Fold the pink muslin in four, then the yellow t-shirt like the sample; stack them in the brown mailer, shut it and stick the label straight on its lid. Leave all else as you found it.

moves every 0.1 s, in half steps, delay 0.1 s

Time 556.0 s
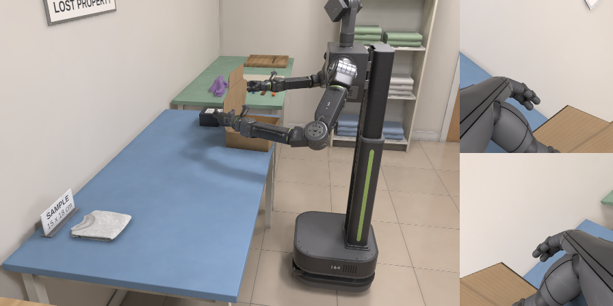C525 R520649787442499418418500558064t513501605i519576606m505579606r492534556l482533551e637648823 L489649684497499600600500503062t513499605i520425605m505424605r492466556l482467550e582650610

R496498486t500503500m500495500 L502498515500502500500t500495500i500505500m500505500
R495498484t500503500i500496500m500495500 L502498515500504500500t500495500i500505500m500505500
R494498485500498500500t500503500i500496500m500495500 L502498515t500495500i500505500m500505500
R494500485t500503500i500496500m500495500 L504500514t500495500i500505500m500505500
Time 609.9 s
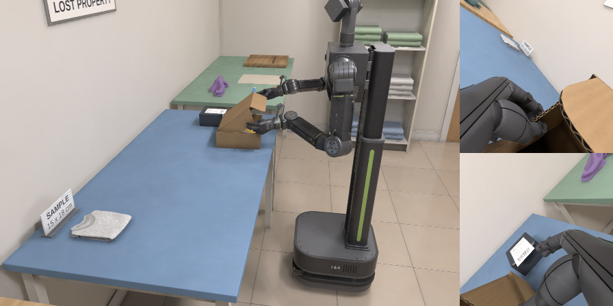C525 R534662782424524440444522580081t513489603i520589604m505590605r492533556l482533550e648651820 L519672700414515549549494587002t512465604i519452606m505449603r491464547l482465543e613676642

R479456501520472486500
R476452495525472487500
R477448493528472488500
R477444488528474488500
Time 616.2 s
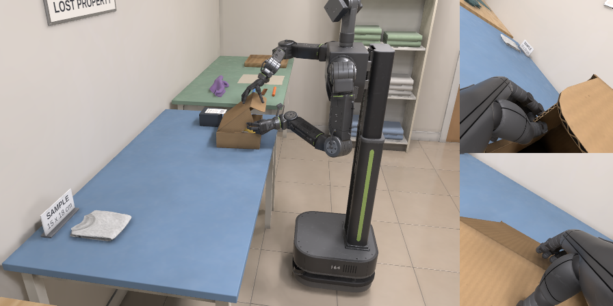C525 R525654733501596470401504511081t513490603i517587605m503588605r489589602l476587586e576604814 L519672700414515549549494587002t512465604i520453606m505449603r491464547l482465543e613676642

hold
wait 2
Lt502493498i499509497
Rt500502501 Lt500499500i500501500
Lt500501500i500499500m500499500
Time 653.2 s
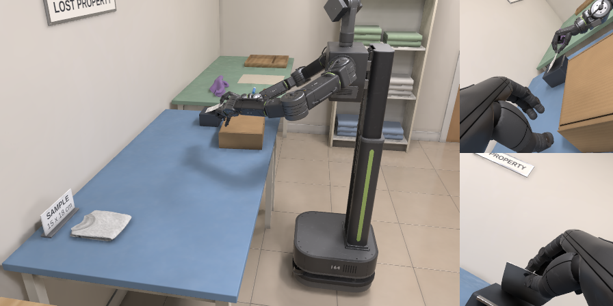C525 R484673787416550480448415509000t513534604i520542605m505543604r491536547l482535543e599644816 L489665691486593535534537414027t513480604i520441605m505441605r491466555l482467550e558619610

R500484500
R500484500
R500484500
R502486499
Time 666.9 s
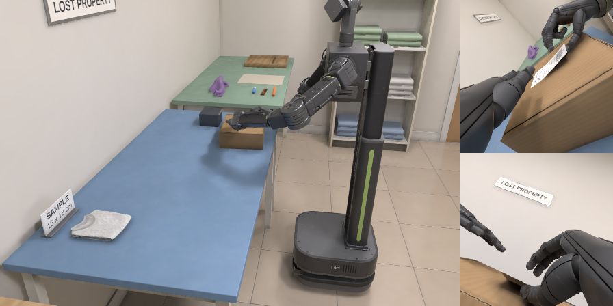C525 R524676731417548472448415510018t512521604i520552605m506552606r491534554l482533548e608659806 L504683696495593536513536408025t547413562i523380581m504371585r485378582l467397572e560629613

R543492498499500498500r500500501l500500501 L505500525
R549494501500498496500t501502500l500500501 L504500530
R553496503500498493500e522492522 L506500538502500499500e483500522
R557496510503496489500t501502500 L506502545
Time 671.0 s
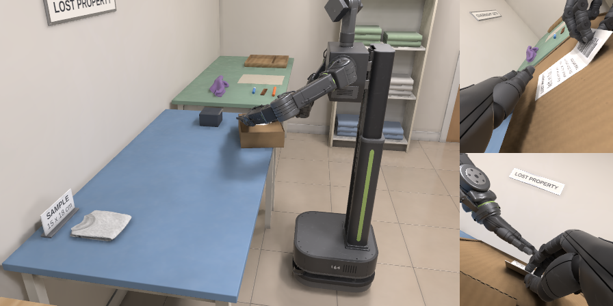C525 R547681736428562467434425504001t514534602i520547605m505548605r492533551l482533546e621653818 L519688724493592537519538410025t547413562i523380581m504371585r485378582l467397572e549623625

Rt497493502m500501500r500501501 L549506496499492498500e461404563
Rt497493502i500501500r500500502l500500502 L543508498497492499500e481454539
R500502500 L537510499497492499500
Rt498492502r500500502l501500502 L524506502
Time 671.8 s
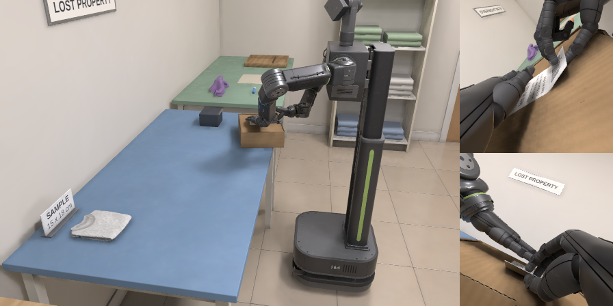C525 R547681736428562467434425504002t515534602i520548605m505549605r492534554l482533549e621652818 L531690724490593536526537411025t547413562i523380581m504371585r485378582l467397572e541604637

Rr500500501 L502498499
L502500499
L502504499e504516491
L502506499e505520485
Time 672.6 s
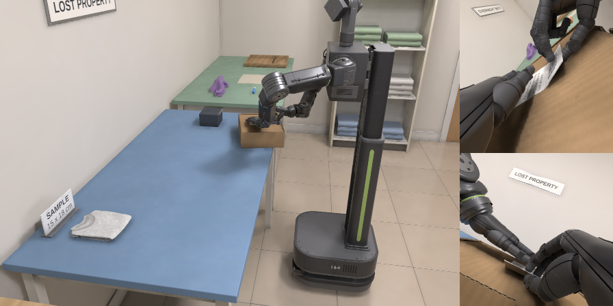C525 R547681736428562467434425504003t515533602i520548605m505549605r492534555l483533549e621653818 L531691724490593536526537411025t547413562i523380581m504371585r485378582l467397572e542607635

Rt497493502 L502508499
Rt497491503 L502508499
Rt496490503l500499501 L502508499
Rt496488503 L502506499
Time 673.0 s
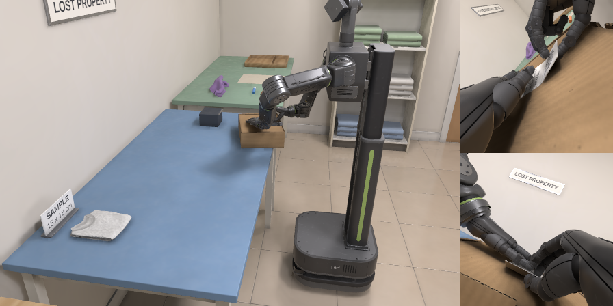C525 R547681736428562467434425504005t515534603i520551605m505551605r492533556l482533550e621653818 L531693724490593536526537411025t547413562i523380581m504371585r485378582l467397572e542610634

Rt496487503 L502506499501500502500
Rt495486503 L502506499m500501501
Rt495485503
Rt495484503 Li500499500r500501501
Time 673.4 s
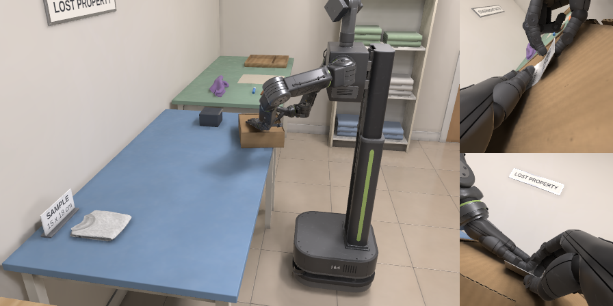C525 R547680736428562467434425504005t514533603i520551605m505551605r492533556l482532550e621653818 L531694724489593536525538411026t547413562i523379580m504370584r485378581l467397572e543611633

Rt495483503 Lm500502503
Rt494482503 Li500501502
Rt494481503
R497506499t494481503 L497502499i499503503r500502502
R495506499t494480502 L495502499499502498500m500502502
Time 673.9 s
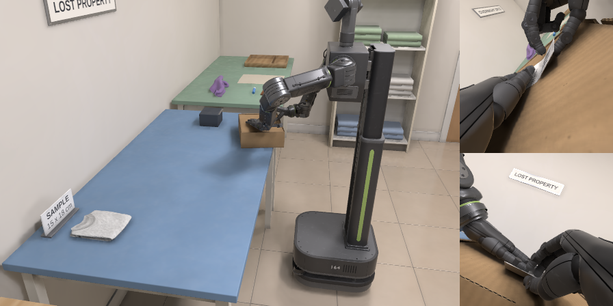C525 R547680736428561467434425504006t514532604i520551605m505551605r492533556l482532550e621653818 L531694724489592537525538411026t547413562i523378581m504370584r485378581l467397572e543612633

R492506498499502498500t494479502 L490504499i499502502
R486508497499504498500t494478502 L486504497499504498500i500501500m500502503
R485508495 L484506496m500503504r500502502
R483508494502504499500t494478502 L485504498m499503503
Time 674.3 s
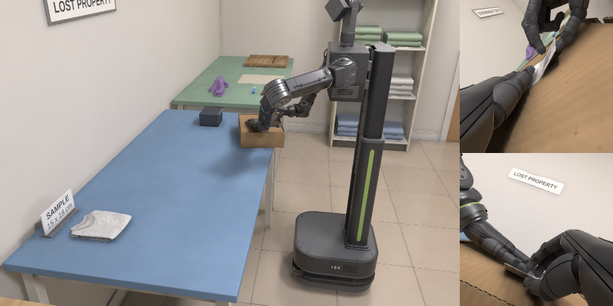C525 R546680736428562467434425505007t513531604i520551605m505551605r492533556l482532550e621653817 L530694724490592537524538411026t547413562i523379581m504370584r486378581l467397572e544614632

R483510494t495478502 L485504498499502498500i499500500m499505505r499502503
R483510494500504500500t495477502 L485504498i499499500m499504504r499503503
R483510494500504500500 L484504496497504499500r499502503
R482510492500504500500t496476502 L485504498497504499500i500501502
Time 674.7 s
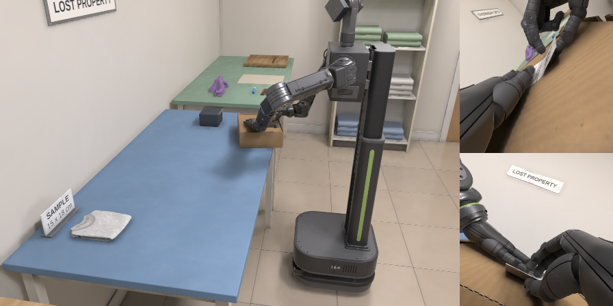C525 R544680735428562469434426506008t511530603i520551605m505551605r492533556l482532550e619655816 L527694724491592538522539411026t547413562i522379580m504370585r485378581l467397572e545617630

R482510492 L485504498499504498500
R483512494500504500500t498476502 L485504498i501500500m499504505r500501501
R483512494 L482506492r500502502
R502500499500500500500t498475502 L502500499500500500500r500502502
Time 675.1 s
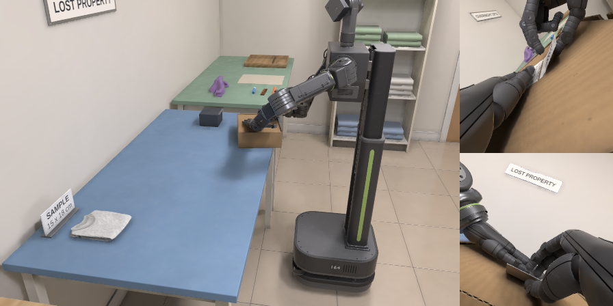C525 R542679734427562470434425507009t511529604i520551605m505551605r492533556l482532550e618656814 L525694724492592538520539410026t547413562i522379581m504370585r485378581l467397572e548622627

Li500501501
R505502501500498500500t498475502 L507500503m498505505
Rt499477502 Lr500502502
Lm499504504
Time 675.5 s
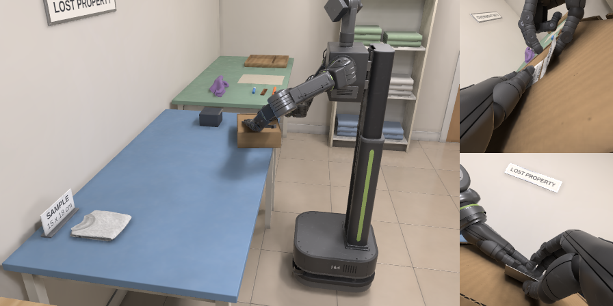C525 R541679734427562470434425507011t512527604i520551605m505551605r492533556l482532550e618656814 L525694724491592539520540410025t547413562i523379581m504371585r485378582l467397572e548622626

hold
R504506500
R509502499t499478501 L502506499r501501501
R511500498t499479501 L502508499
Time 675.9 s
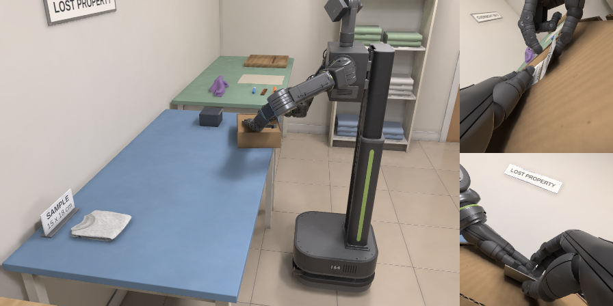C525 R542679735427561470434425507012t512527605i520551605m505551605r492533556l482532550e618656815 L525694724491592539520540410025t547413562i523379581m503371586r484379582l467397572e548621627

R513498499 L502508499m500504504
R513498499t498482501 Lr502502502
R513498499t498484501
R512498500t498486501 Lm501505505
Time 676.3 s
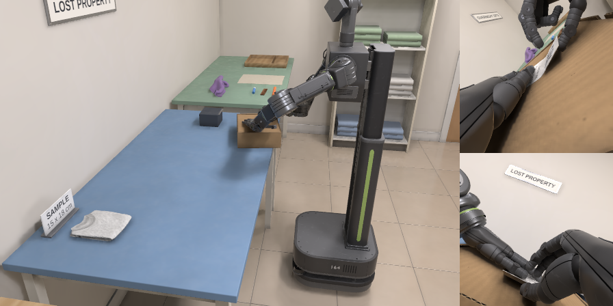C525 R544678735427562470434425507016t513522605i520551605m505551605r492533556l482532550e619655815 L525694724491592539520540410026t547413562i523379580m503371585r484378581l467397572e548622626

R513498499t499488500 Li500501501r502503503
R513498499t499490500 Lm501505506
R513498499t499493500 Li499502502m501504505r502503504
R513498499t499495500 Lm501505506
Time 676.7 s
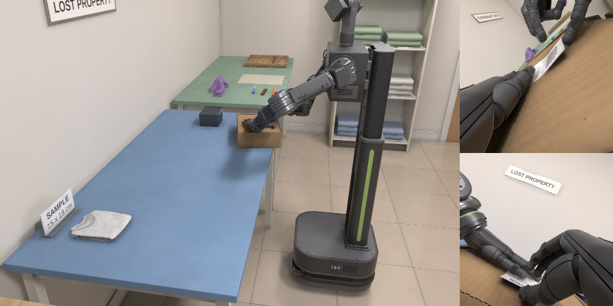C525 R546677734427562470434425507019t512519606i520551605m505551605r492533556l482532550e620655815 L525694724491592539520540411025t547413562i523379581m503371585r485378581l467397572e548622626

R513498499t499498500
R513496499t499500500 Lr502502503
R514496501t500503500
R514496501t501507500 Lr502501502
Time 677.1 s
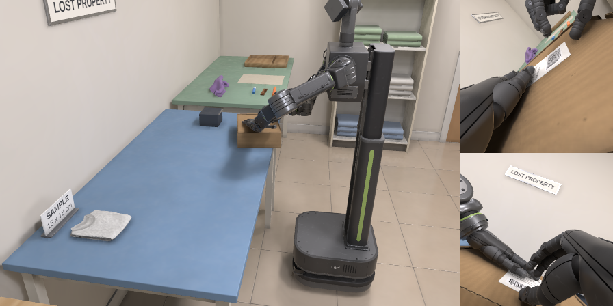C525 R548677734427562470434426507021t511518606i520551605m505551605r492533556l482532550e622655816 L525694724491592539520540411025t547413562i522380581m503371585r485378582l467397572e548622626

R514496501t501508499 Lm501506506r501502502
R512496500t501507499
R509498499 Li500501502r501502502
Li500501502
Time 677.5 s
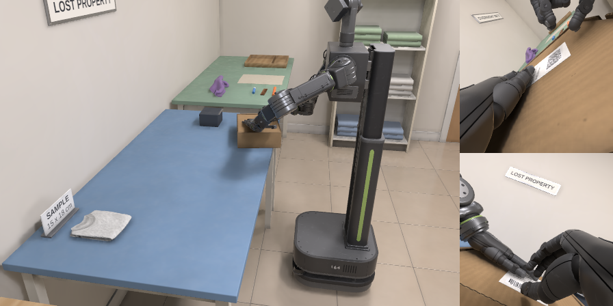C525 R550676734427562470434425507013t513525605i520551605m505551605r492533556l482532550e623655816 L525694724491591539520540411025t547413562i522380581m503371586r486379583l467397572e548622626

Lm501505505r501501501
Li500501501
Lr500501500
Li501500500r500501500
Li500501500r500501499
L502504499i500501500r500501499
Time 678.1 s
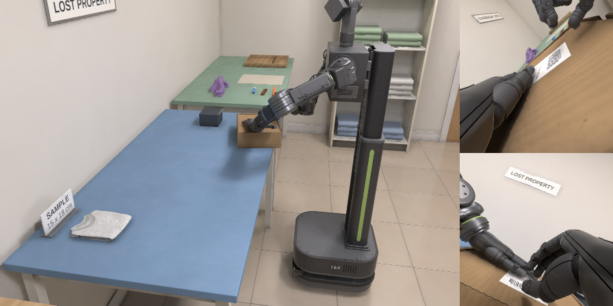C525 R550676734427562470434425507011t513527605i520551605m505551605r492533556l482532550e623655816 L525694724491591539520541411025t547413562i522379582m503372586r486379583l467397572e548622626

Lr500500498
Li500501501r500500497
Li500500501r500499496
Lr500498495
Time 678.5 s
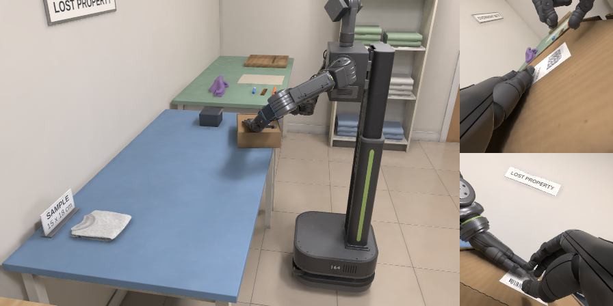C525 R550676734427562470434425507011t513527605i520551605m505551605r492533556l482532550e623655816 L525694724491592539520540411025t547413562i522380581m503371586r485378582l467397572e548622626

Li500501502r500499498
Li500501501m502505506r500499500
Li500502502r500499501
R503500501 Lr500500502
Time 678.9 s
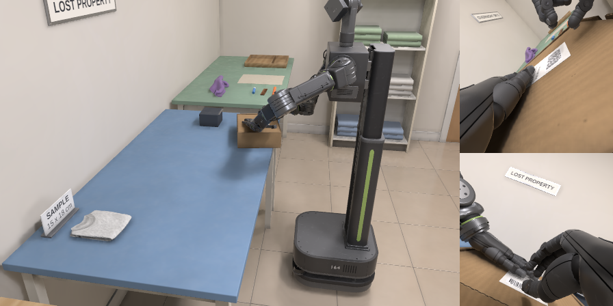C525 R550676734427562470434425507011t513527605i520551605m505551605r492533556l482532550e623655816 L525694724491592539520540411025t547413562i523379581m503371585r485377579l467397572e548622627

R513498502502502499500 Li500501501r500502503
R525496506504502500500 Li500501501m502505505
R536494509507504500500e514494508 L502502499
R544496511509504499500e517492509
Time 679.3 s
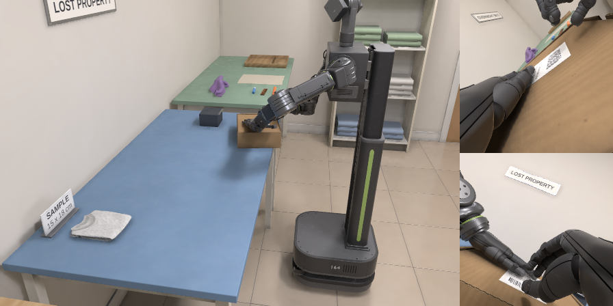C525 R552676735427563471433426507011t513527605i520551605m505551605r492533556l482532550e624655817 L525694724491592539520540411025t547413562i523379581m504371585r485378581l467397572e548622627

R544498511511506498500 Lm501505506
R544502511511506498500
R539512511512506500500 Lr500501501
R535526512512506500500e535508496 Lm502506506
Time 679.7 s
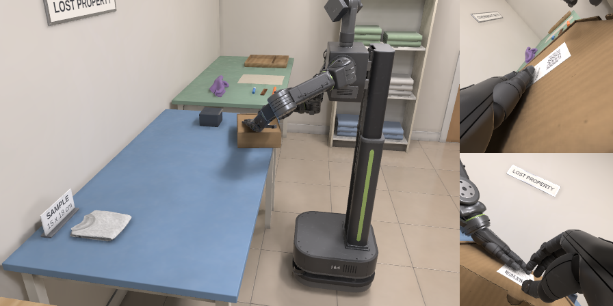C525 R559675737427564477433426504011t513527605i520551605m505551605r492533556l482532550e628654818 L525694724491592539520540411025t547413562i523379581m503371585r485378581l467397572e548622627

R526538508510506501500e535514488
R515544505509506499500
R505546501 Li500502501m502505505
R500544500504504500500
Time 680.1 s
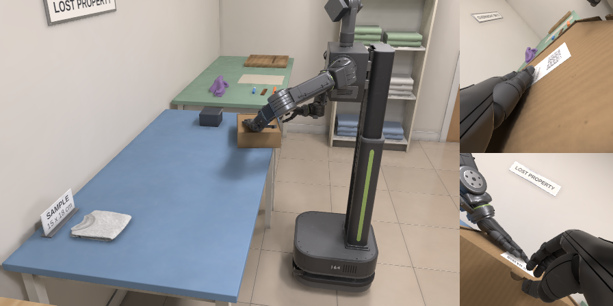C525 R564681739426566484433425502011t513527605i520551605m505551605r492533556l482532550e633656817 L525694724491592539520540411025t547413562i523380581m504371586r485378582l467397572e548622627

R497538499 Li500502502
R498528501
R498516501502500499500 L502502499
Li499502503
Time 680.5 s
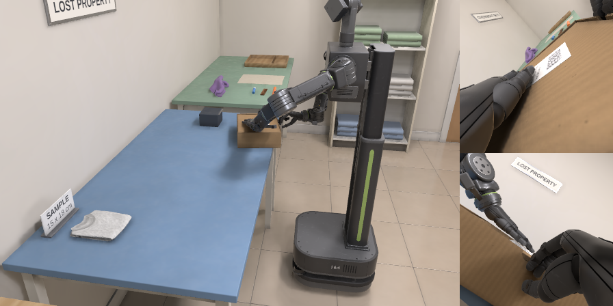C525 R564688739426566487433425502011t513527605i520551605m505551605r492533556l482532550e634658815 L525694724491592539520540411025t547413562i523380581m504371586r485378582l467397572e548621627

L500502500
Rm500501501 Li499501502
Li500500501
hold
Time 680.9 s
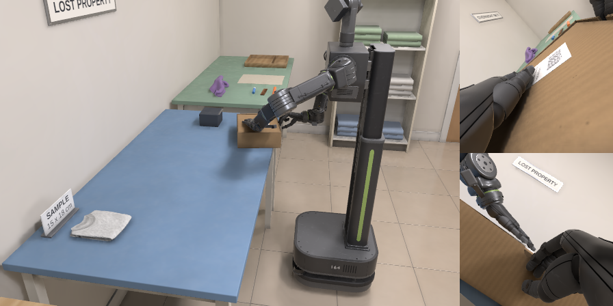C525 R564689739426566487433426501011t513527605i520551605m505550605r492533556l482532550e634658814 L525694724491592539520540410025t547413562i522380582m504371586r485378582l467397572e548621627

Li500503503
R499500498500502500500m500502501 Li500501500
R495500496
R491500493500502500500 Li500500499
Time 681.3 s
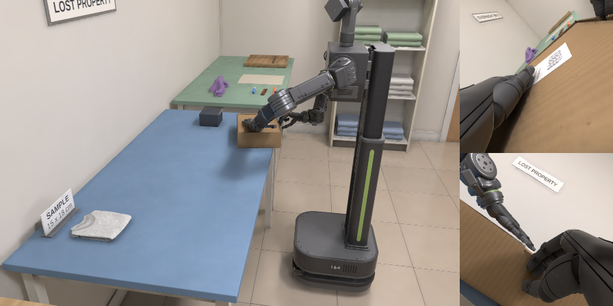C525 R564689739426566487433426501011t513527605i520551605m505550605r492533556l482532550e634658814 L525694724491592539520540411024t547413562i522381583m504372586r485379582l467397572e548622627

R489500493500502500500 Li500500498m501504504
R486500492 Li501499498
R486500492500504500500m501504501 L502502499i502500498m501503504
R486500492 Li502500498
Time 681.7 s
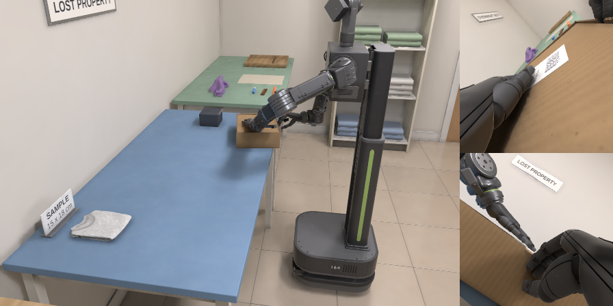C525 R562689738426566488433426502010t513527605i520551605m505549605r492533556l482532550e633659813 L525694724491592539520540411024t547413562i521380583m503372586r485379582l467397572e548622627

R487500494e501510486 L502502499i502500497
R489498493500502500500m500505501e503510486 Li502500497m502505505
R489498493500504500500e504512484 L502504499i502502499
R488498491e502512485 Li501499499
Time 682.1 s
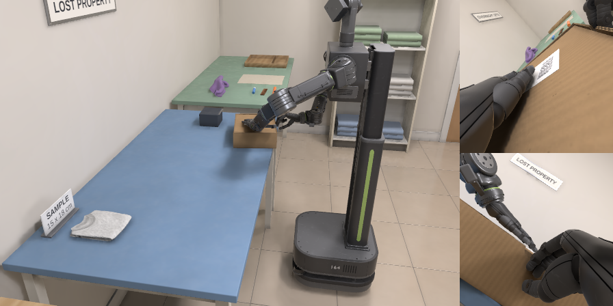C525 R560689737426566490433426504011t513527605i520551605m506550605r492533556l482532550e633661811 L525694724491592539520540410024t547413562i523381581m503371586r485379582l467397572e548621627

R488500491 Li499498500m502503502
R488500491500502500500
R487500494502504499500 Li499500501
R489500493m500504501 Lm502504505
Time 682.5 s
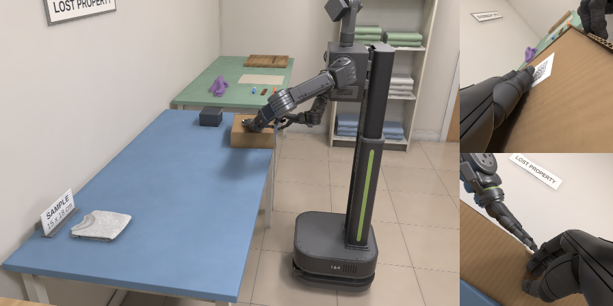C525 R558689735425566491433426505011t513527605i520551605m505551605r492533556l482532550e633663808 L525694724491592539520540410025t547413562i523379580m504371585r485378581l467397572e548622627

R489500493500504500500 Lm502504505
R489500493
R487500494500502500500 Lm502504504
R487498494500502500500
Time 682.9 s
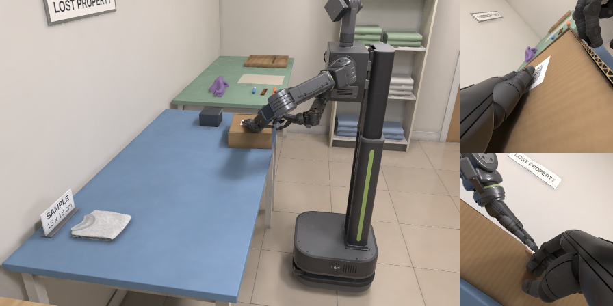C525 R556689734425566493434426506011t513527605i520551605m505552605r492533556l482532550e632665806 L525694724491592539520540410025t547413562i522379581m504371585r485378581l467397572e548621627

R488498491500504500500
R489498493m500503502
R490500494 L503502501
R493500497 Lm502504505r501501502
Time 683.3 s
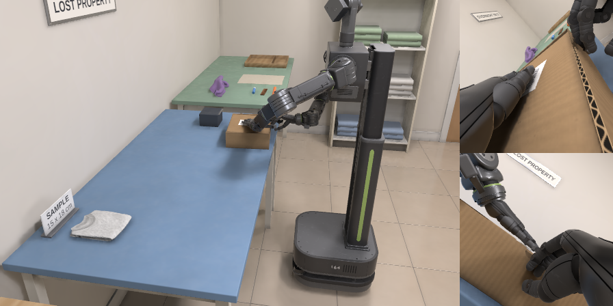C525 R553689733425566494434426507011t513527605i520551605m505551605r492533556l482532550e631666803 L525694724491592539520540410025t547413562i522379581m504371585r485378581l467397572e548621627

hold
hold
Lm502504504r500501501
R497500499500502500500m501502500
R493500497e506506490 Lr501500500
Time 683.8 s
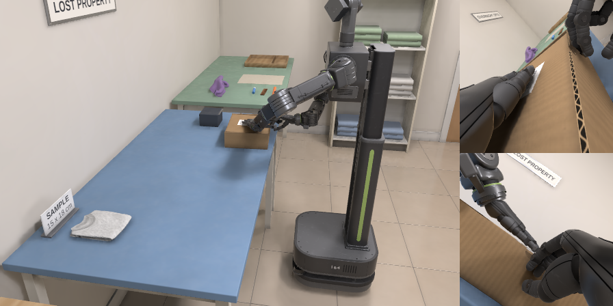C525 R552689733425566495434425508011t513527605i520551605m505552606r492533556l482532550e630666803 L525694724491592539520540410025t547413562i522379581m504371586r485378582l467397572e548621627

R491500496499502498500e507510484 Lr501500500
R488500495499502498500e509510483 L502502499
R488500495499504498500e504510484
R486500497500504500500e500508484
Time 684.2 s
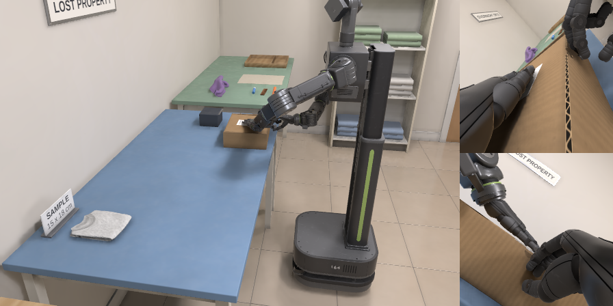C525 R551689732425566496434426509011t513527605i520551605m506551605r492533556l482532550e631668801 L525694724491592539520540410025t547413562i522379581m504371585r486378581l467397572e548622627

R486500497502504499500m500503501
R486500497502504499500 Lr499500500
R486500497
R486500497500504500500 Lr500502501
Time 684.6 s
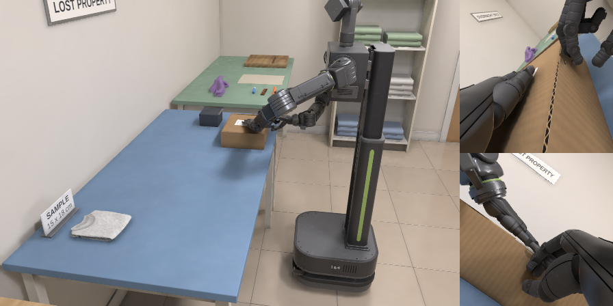C525 R549689732425566498434426510011t513527605i520551605m506551605r492533556l482532550e631669798 L525694724491592539520540410025t547413562i522379581m504371585r485378581l467397572e548622627

R485500495 Lr500501501
R485500495500504500500m499503501
R486500497
R489500497500504500500
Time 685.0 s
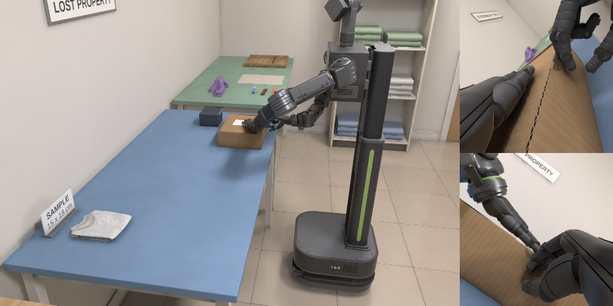C525 R546689731425566500434426512011t513527605i520551605m505551605r492533556l482532550e630670796 L525694724491592539520539410025t547413562i522379581m504371585r485378581l467397572e548622627

R489500497
Lr501501501
Rm501503501
hold
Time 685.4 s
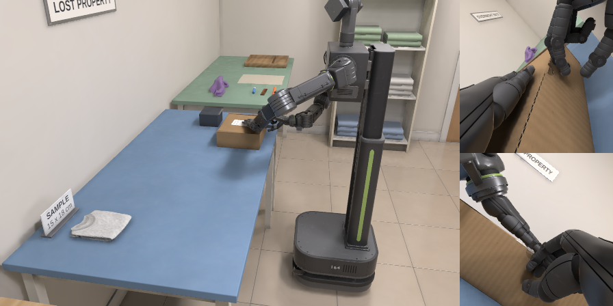C525 R544689730425566501434426513011t513527605i520551605m505551605r492533556l482532550e629671794 L525694724491592539520539410025t547413562i522379581m504371585r485378581l467397572e548622627

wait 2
Rm501502501 L503502498
L506502494497500499500r500501501
L508502493
L508502493
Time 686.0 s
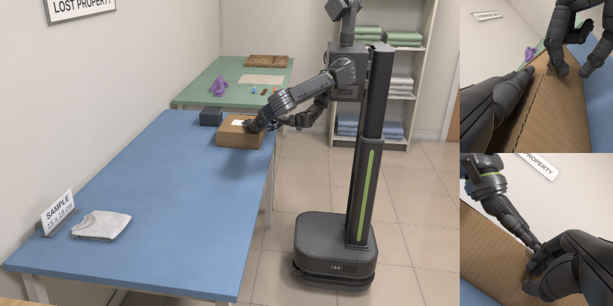C525 R544689730425566501434426513011t513527605i520551605m506551605r492533556l482532550e629671794 L526694723491592538520539410025t547413562i522379581m504371585r485378581l467397572e548621627

L508502493496502500500m501504505
Rm500502501 L507502491r501501502
L507502491
L507502491496500498500r501502502
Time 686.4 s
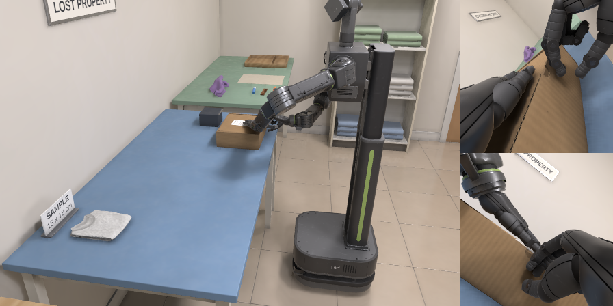C525 R544689730425566501434426513011t513527605i520551605m506551605r492533556l482532550e629671794 L526694722491592537520538410026t547413562i522379581m504370585r485377581l467397572e547619627

Rm499502501 L506502494i500501501m500505505
hold
Lr500502502
Li500501501
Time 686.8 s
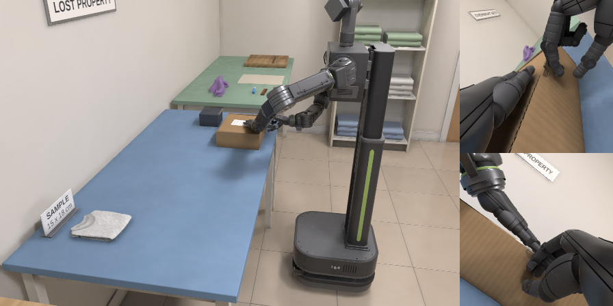C525 R544689730425566501434426513011t513527605i520551605m505551606r492533556l482532550e629671794 L527694721492593537520538410025t547413562i522379581m504371585r486378581l467397572e547618627

hold
Rm500502500
L501504495
L501504490
L500504484m500505506r499502503
L498502480i500501502
L496502477
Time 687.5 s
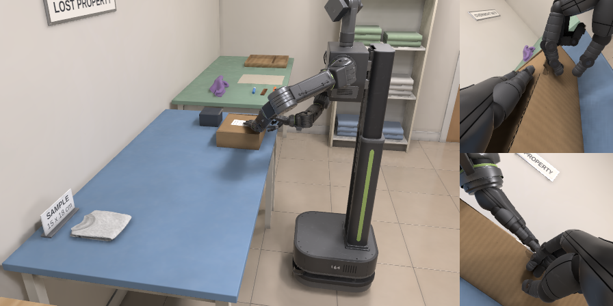C525 R544689730425566501434426513011t513527605i520551605m505551605r492533556l482532550e629671794 L527694720492593537520538410026t547413562i522379581m505370585r485378581l467397572e548619625

L495502475m499506506r500504504
L495502475i500503503r500505504
Rm501502501 L495502475i500504504m498505505r500504503
L495504475i500502502r500501501
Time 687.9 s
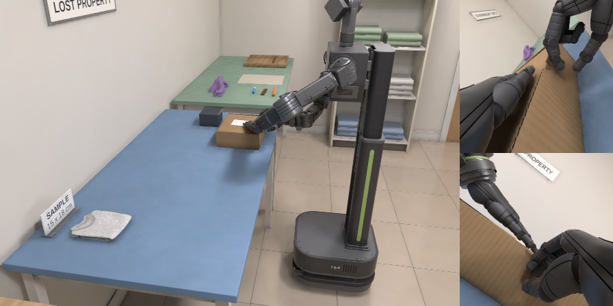C525 R544689730425566501434426513011t513527605i520551605m505551605r492533556l482532550e629671794 L526694716492593537520538409024t547413562i523380583m505372586r485380583l467397572e553623619

L495504475i500500499r500502502
Rm500502500 L494502474
L495502475i500500499m499504504r500501502
L495502475r500502502
